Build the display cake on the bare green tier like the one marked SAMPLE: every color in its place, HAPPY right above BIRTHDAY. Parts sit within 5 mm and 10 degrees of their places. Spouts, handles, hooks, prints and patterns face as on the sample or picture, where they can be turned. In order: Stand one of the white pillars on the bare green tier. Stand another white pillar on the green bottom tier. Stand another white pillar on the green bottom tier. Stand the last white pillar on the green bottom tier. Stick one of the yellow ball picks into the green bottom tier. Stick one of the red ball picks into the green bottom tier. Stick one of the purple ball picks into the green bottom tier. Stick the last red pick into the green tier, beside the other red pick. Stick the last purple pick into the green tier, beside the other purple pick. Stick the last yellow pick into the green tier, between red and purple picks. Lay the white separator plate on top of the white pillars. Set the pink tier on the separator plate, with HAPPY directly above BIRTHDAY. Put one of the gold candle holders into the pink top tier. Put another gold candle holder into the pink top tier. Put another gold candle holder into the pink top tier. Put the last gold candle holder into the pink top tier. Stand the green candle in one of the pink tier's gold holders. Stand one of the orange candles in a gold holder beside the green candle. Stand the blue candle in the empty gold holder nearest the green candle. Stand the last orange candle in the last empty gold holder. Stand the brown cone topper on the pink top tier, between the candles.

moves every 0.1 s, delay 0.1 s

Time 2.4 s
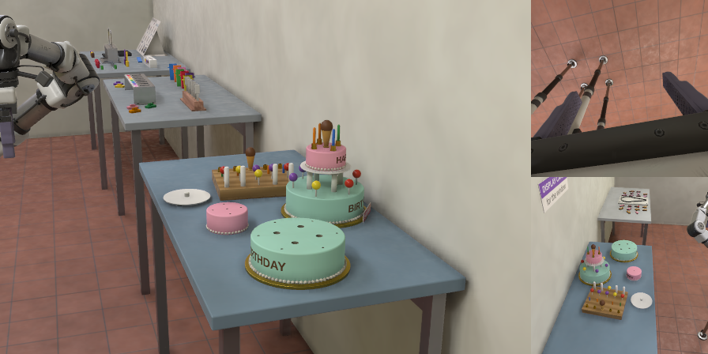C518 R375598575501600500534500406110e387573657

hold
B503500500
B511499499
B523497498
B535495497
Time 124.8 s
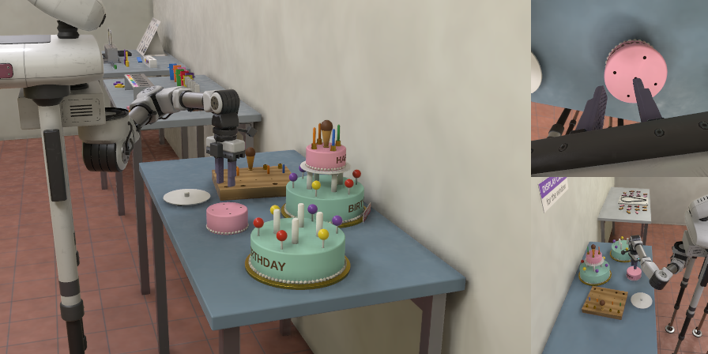C518 R474656696500600498573499431036e416611761

R469514546501502500500e434508504
R469514546502502500500e433499498
R469514546502502500500e434502494
R470514546501502500500e439513491
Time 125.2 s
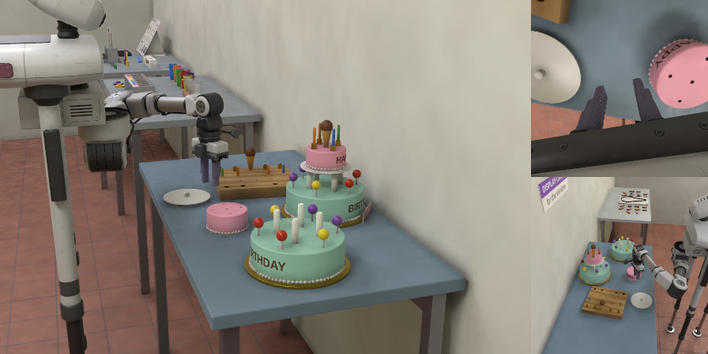C518 R462662714500600499570499429036e390615763

R470515546500502500500
R470514546501502500500
R471515544501502500500
R474515539501502500500
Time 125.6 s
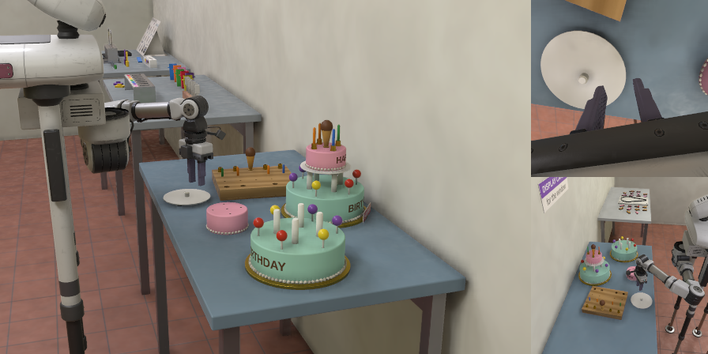C518 R449668733500600500568500427036e366622758

R479514531
R486512521501501500500
R493509512
hold
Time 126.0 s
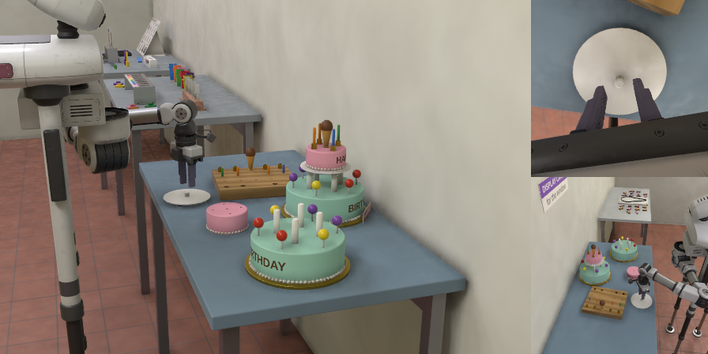C518 R442673744500600500567500426036e354628752

R499501501
hold
R500500500
R501501500500500500492
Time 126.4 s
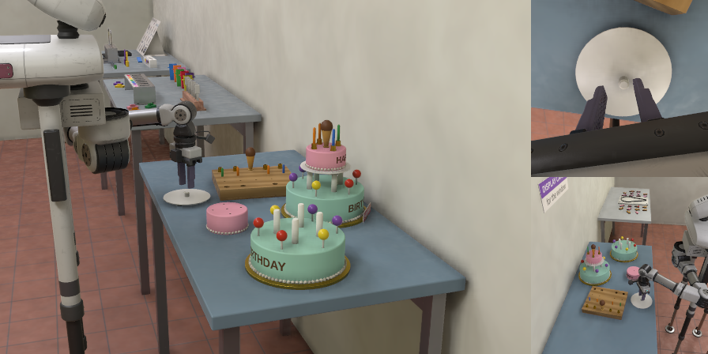C518 R441674744500600500567500426036e352628752

R500505498
R500509496
R499513495
R499514496
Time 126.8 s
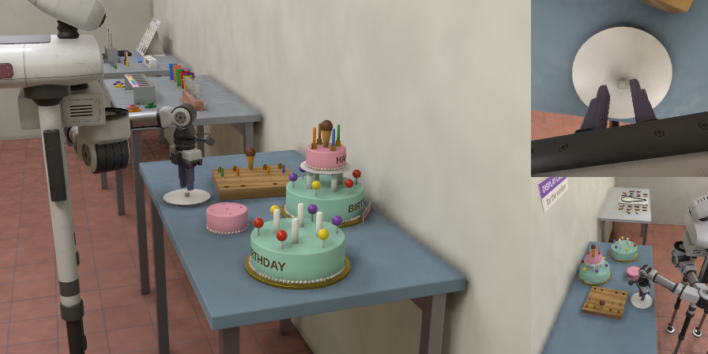C518 R441676744500600500567500426028e352629752

R499512498
R500509498
R501505499
hold
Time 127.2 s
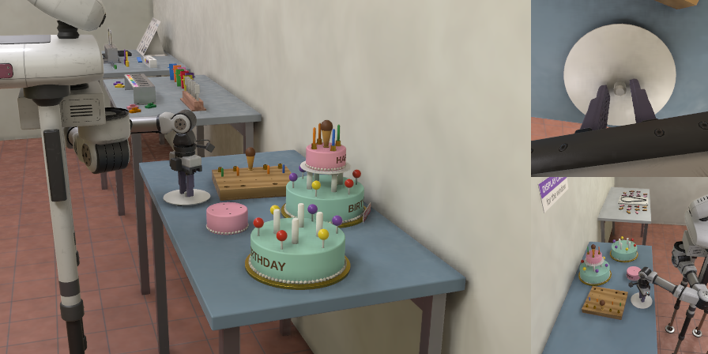C518 R441681743500600500567500426028e352631751

R500501500
hold
hold
R500499500500500500480
hold
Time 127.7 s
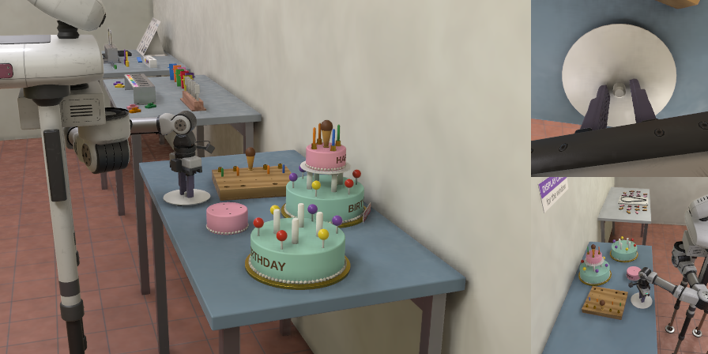C518 R441681743500600500567500426028e352632751

hold
hold
hold
hold
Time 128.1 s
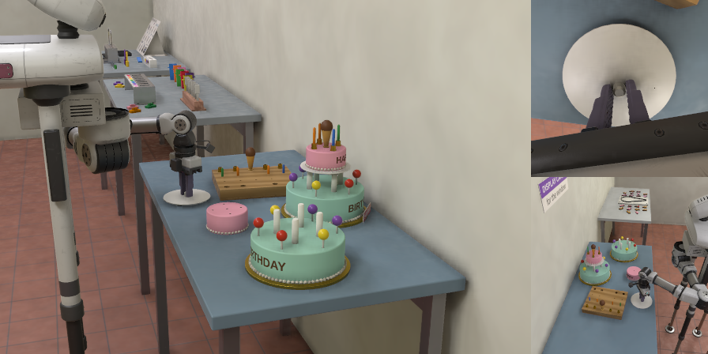C518 R441681743500600500567500426015e352632751

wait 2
R501495499
R502485497
R507475489
R515469479500499500500
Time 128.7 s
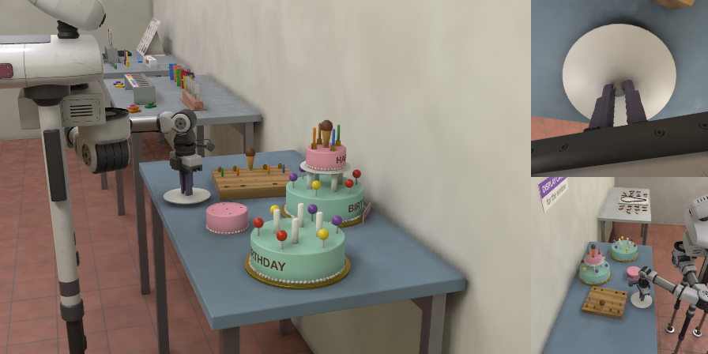C518 R441679742500600500567500426015e353630752

R523470467
R528475459500498501500
R531480454
R532483453500498500500
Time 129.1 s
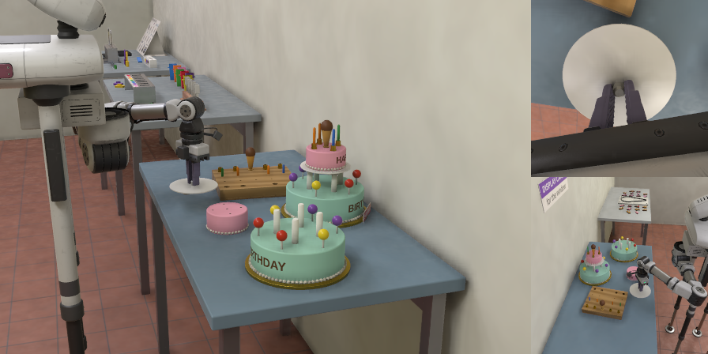C518 R449667730500600501568501427015e365622758

R532484452
R532484452499498499500
R533485452
R533485453499498500500
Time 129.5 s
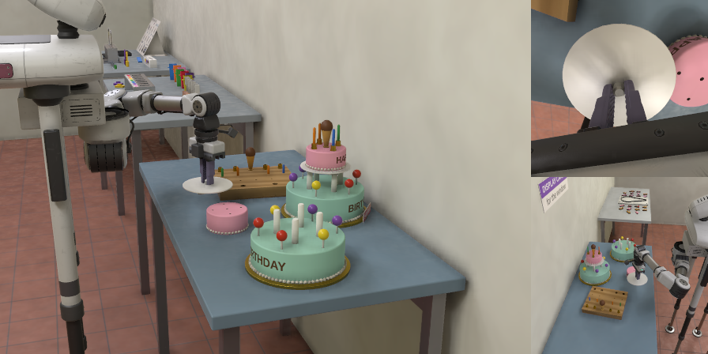C518 R462661712500600501570501428015e390613763

R532485453
R532484452500499500500
R532484452500499499500
R533485452500498499500
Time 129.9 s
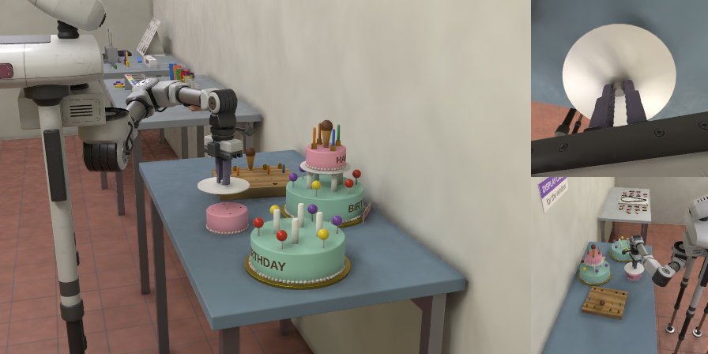C518 R476654693499600500571501430015e416604759

R533485453
R533485452500498500500
R532484453
R532485452e549494464
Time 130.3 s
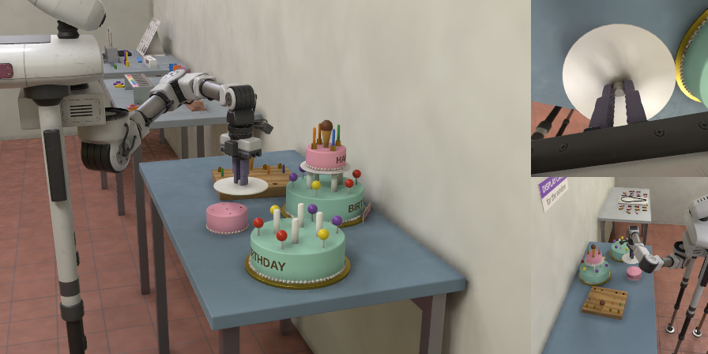C518 R489648674500600501573501431015e440596748

R532484453499499499500e548503463
R533485452499498499500e544502460
R533485453500498499500
R532485452500498499500
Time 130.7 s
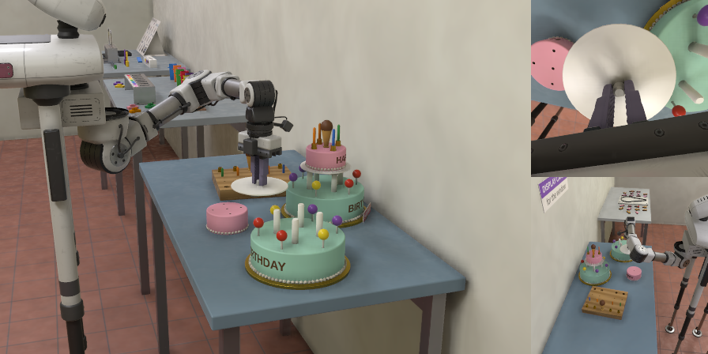C518 R502642655500600500574500433015e459594732

R532485452
R533487452500499499500
R531494455500499499500
R528504460500498499500
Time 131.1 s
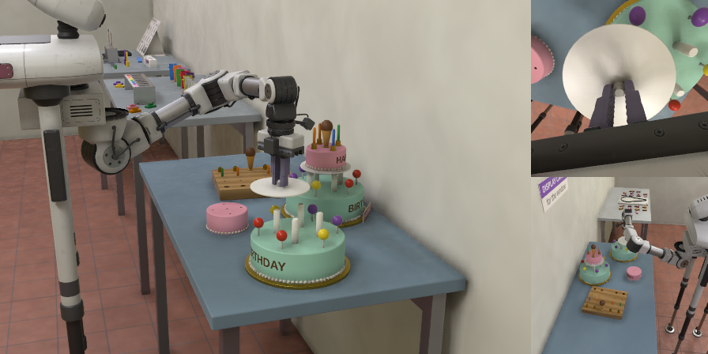C518 R515636635500600500575500434015e472591713

R521513471
R512518484
R505516495
R501509500
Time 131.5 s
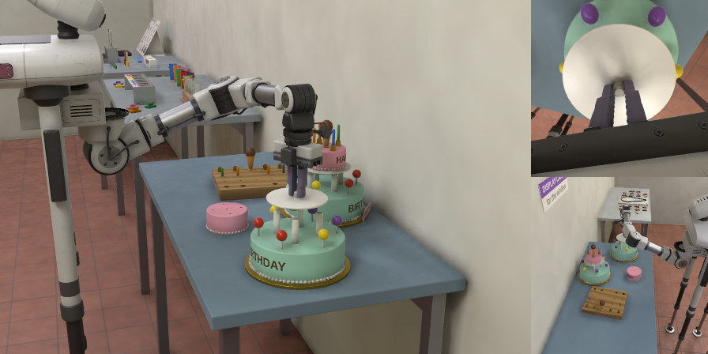C518 R524640623501600500577500436015e478594699

hold
hold
hold
R501502501
R501504501
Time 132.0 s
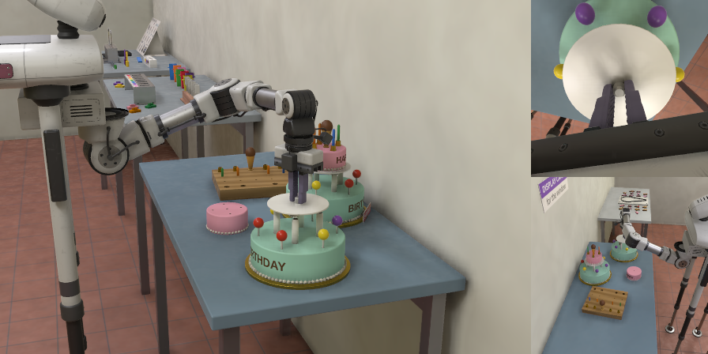C518 R524642623501600500577499436015e479595700

R501505501
R500505500
R500505500
R500505500
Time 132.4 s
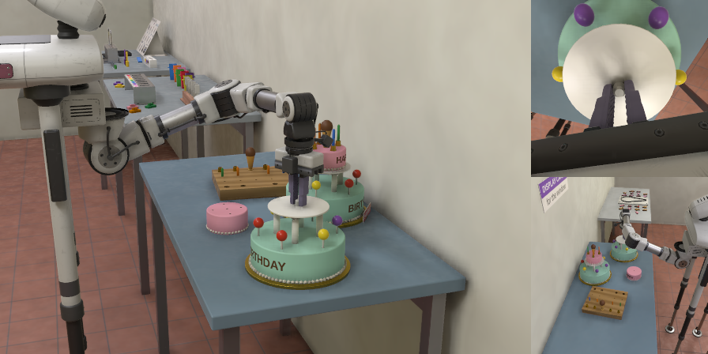C518 R525644623501600500577499436015e479596700

R500506500
R500508500
hold
R500502500
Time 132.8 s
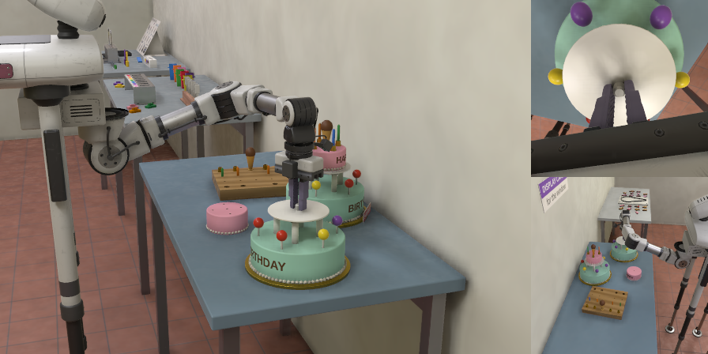C518 R525647623501600500577499436015e479597700

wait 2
R500501500500500500540
R500500500500500500540
R500500500500500500540
R500499500500500500540
R500499500500500500540
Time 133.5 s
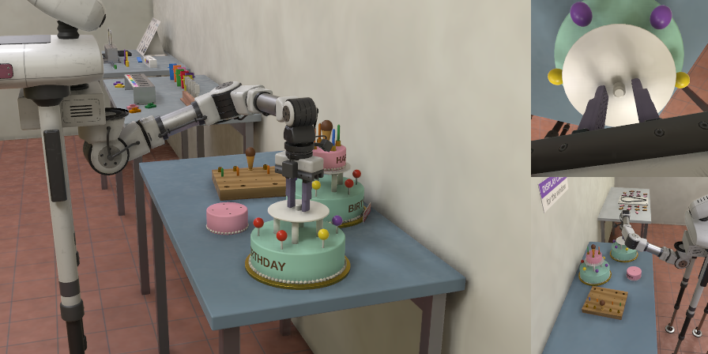C518 R525647623501600500577499436040e479597700

R500499500500500500540
R500499500500500500540
R499497501500500500540
R497489503500502500540
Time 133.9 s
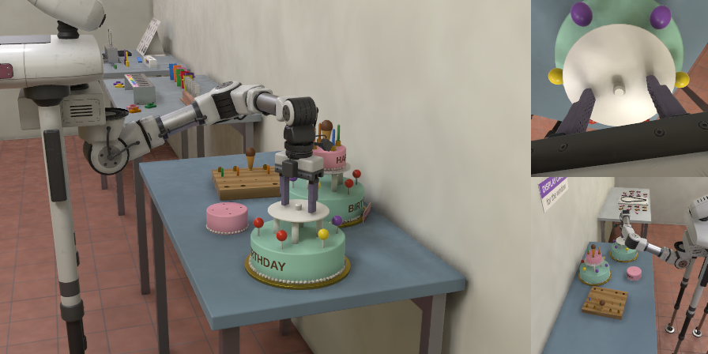C518 R525646623501600500577499436077e479597700

R494481507500504500500
R487480516500510500500
R480486526500515501500
R475494532500519501500
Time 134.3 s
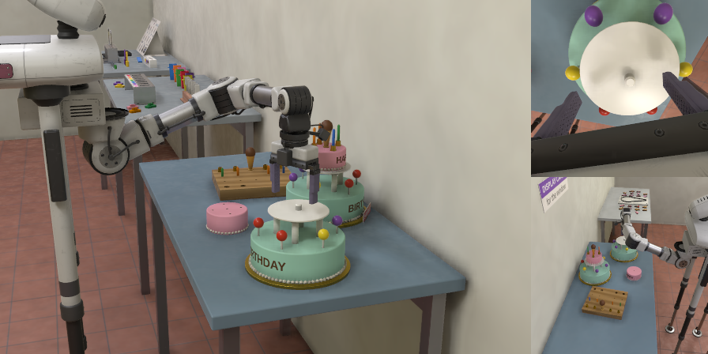C518 R521640627501600500570499429110e477594703

R473501534500520501500
R472507535500521500500
R472509536500521500500
R471509535500521501500
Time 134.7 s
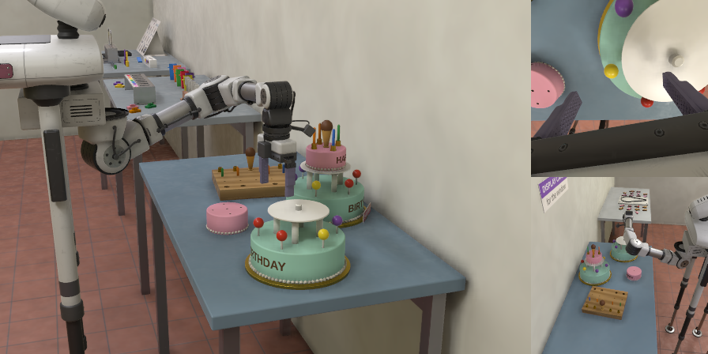C518 R510641641501600500548499412110e470596718

R471509535500521501500
R472510535500521501500
R472510535500521501500
R472509534500521501500
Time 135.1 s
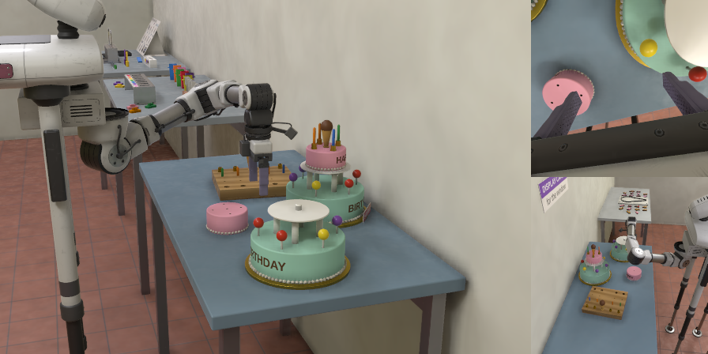C518 R498644655500600499520499402110e461601733

R472509535501521500500e466505531
R472509535501520500500e461499530
R472509535501520500500e460503529
R472510535500521501500e459509527
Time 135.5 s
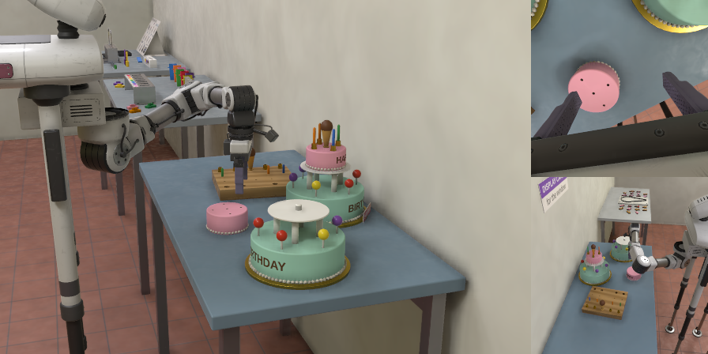C518 R487648669501600500492500400110e448604746

R472510535500521501500e454504525
R472513535500521501500e453508523
R472516534500520500500
R475524531500518500500
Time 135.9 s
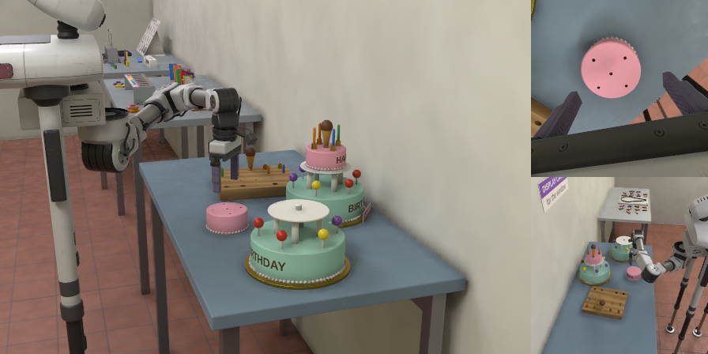C518 R476653682500600500463500407110e430607756

R480529525500515500500
R488529515501510500500
R494523507
R498513502
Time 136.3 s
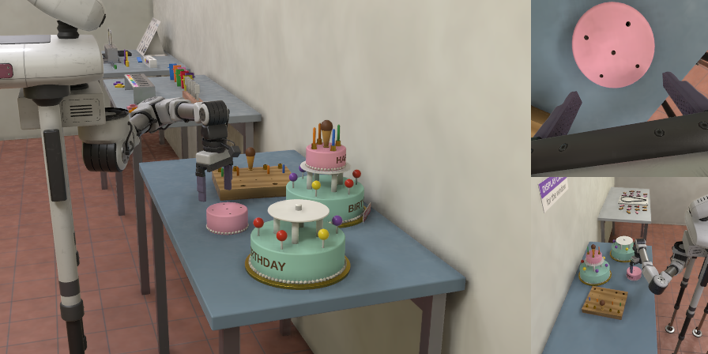C518 R468664691500600501447501415110e416619762

R500505501500500500500
hold
hold
hold
R501506499500500501500
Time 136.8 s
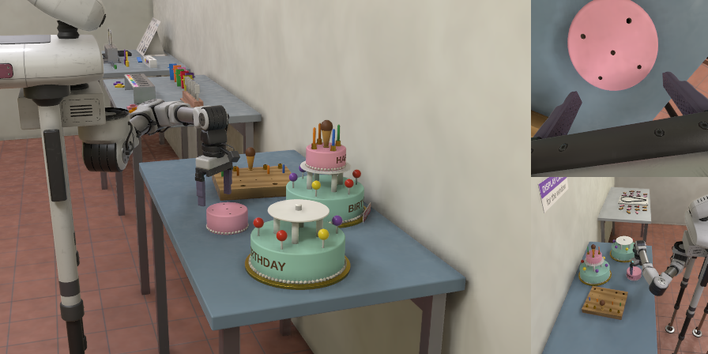C518 R468666691500600501447501415110e415621762

R502512498
R503518497501500502500
R502520497
R502522498
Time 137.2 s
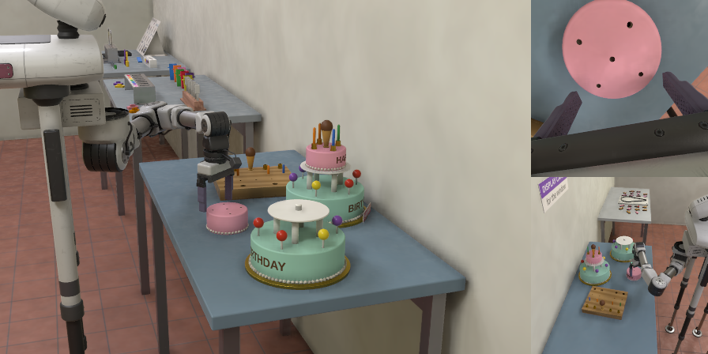C518 R469671691498600501447500415110e417623762

R502521498
R503517498
R503512498
R502506499
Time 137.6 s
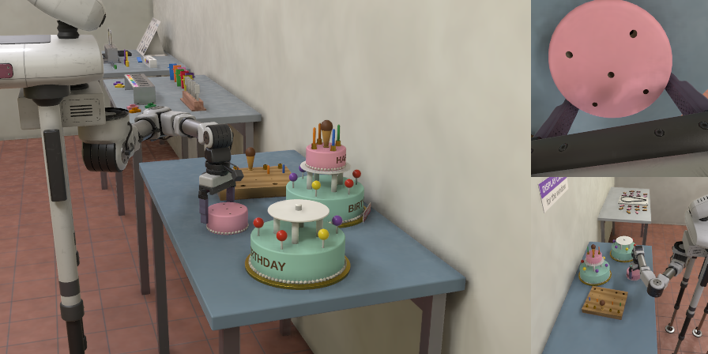C518 R470679690498600501447500415110e419626762

R501502500500500501500
R500500500
hold
hold
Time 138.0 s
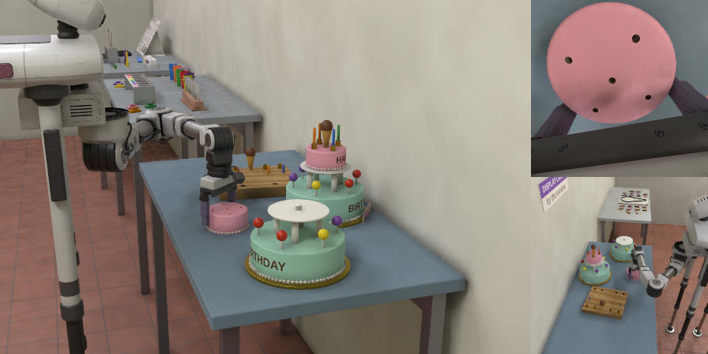C518 R470680690497600501447500415110e420627761

R500500500500500500485
hold
hold
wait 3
R500494500
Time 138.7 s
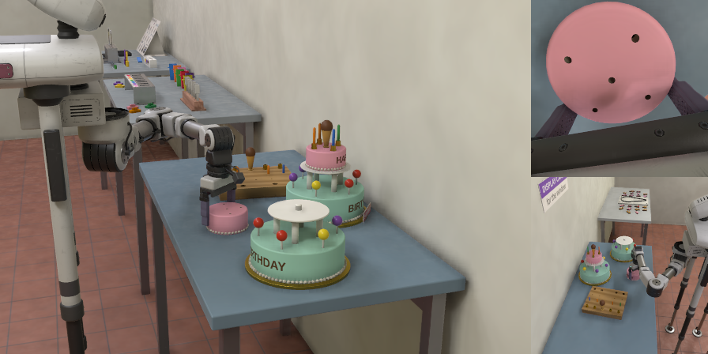C518 R470680690497600502447500415108e420627761

R501483500500499500500
R504471496500495499500
R508462490500490499500
R512463484500485500500
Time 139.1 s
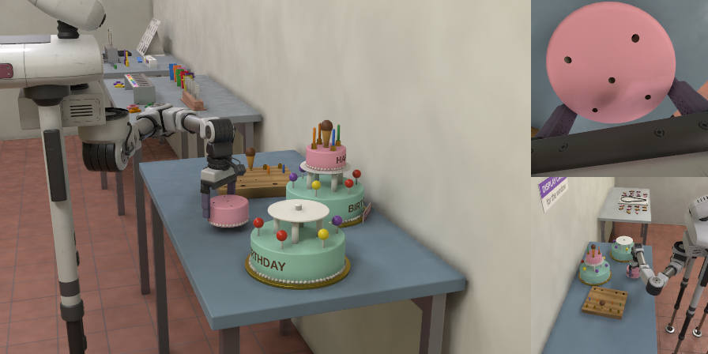C518 R471672689498600502451500413108e421624761

R514469481500481500500
R515477480500479500500
R515481480500479500500
R516484480500479500500
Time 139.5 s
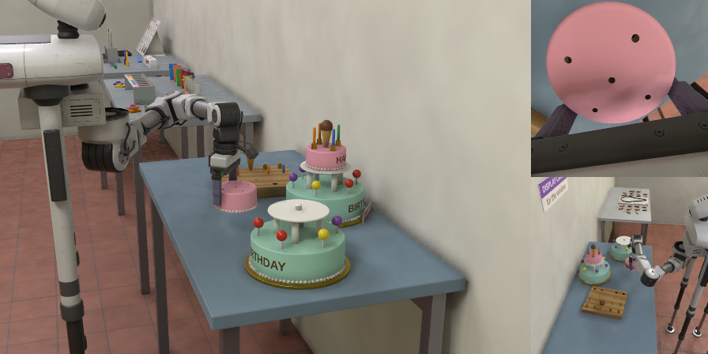C518 R477661681497600501475500403108e430614757

R516486480500479500500
R516487480500479499500
R516487480500479499500
R515487480500479499500
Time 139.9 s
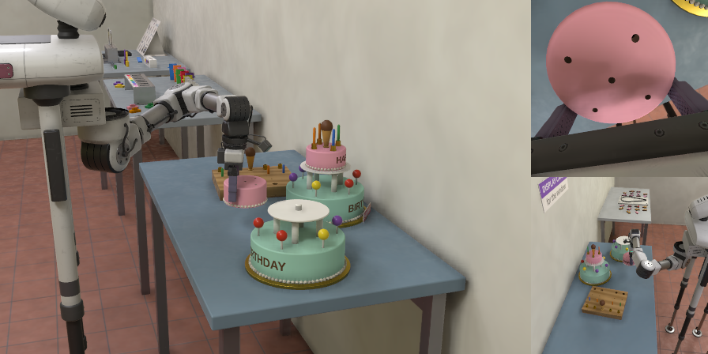C518 R483655673497600500504500400108e440606751

R515487480499479500500
R515487480499480500500
R516487480500480500500
R516487480501479499500
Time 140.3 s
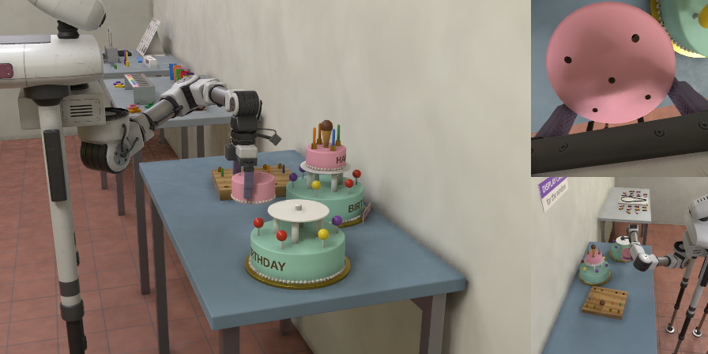C518 R489650665497600499532500405108e447600745

R516487479500479499500
R516486480500479499500e515490483
R516487480500479500500e519499483
R515487480500479500500e518498482
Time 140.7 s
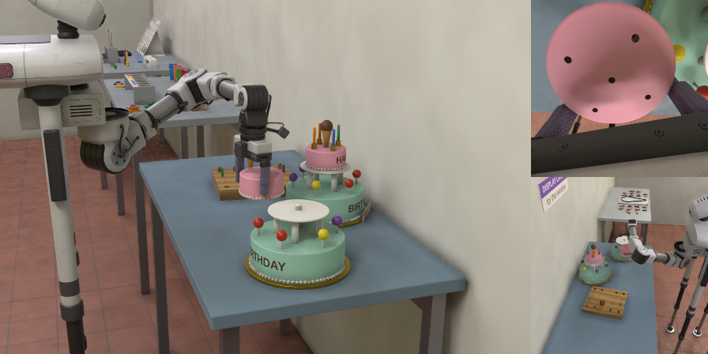C518 R496645657498600498558500419108e453594738

R515488480500480500500
R515487480500480499500e514493481
R515487480500479499500e517501481
R516487480500479499500e516499480
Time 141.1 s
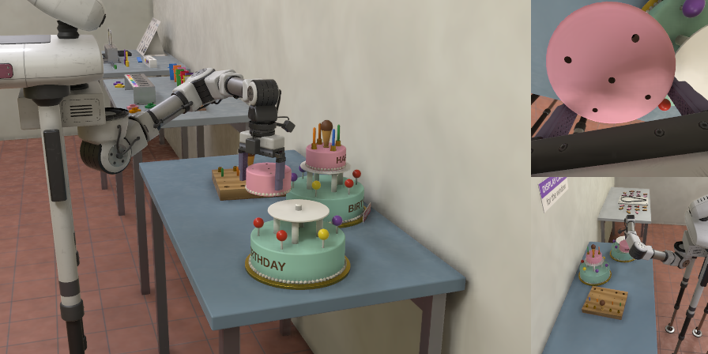C518 R502640649498600497579500439108e460592730

R516487480500479500500
R516486480501479500500
R515486480501479499500e513496478
R515487480500480499500e515502479
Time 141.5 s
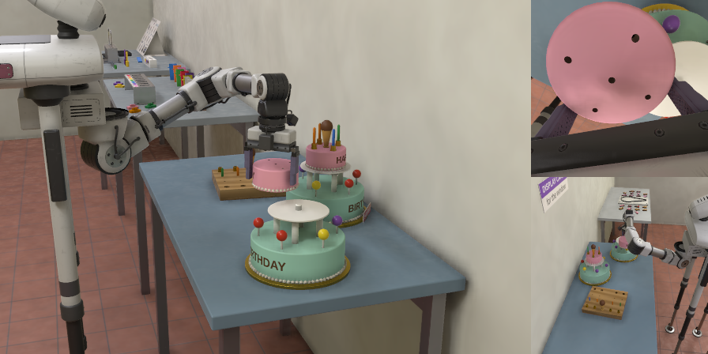C518 R509635641499600497594500465108e465590722

R516488480500480499500e513500479
R516487480500479500500e509491477
R515487480501479500500
R515487481501479499500e508494476
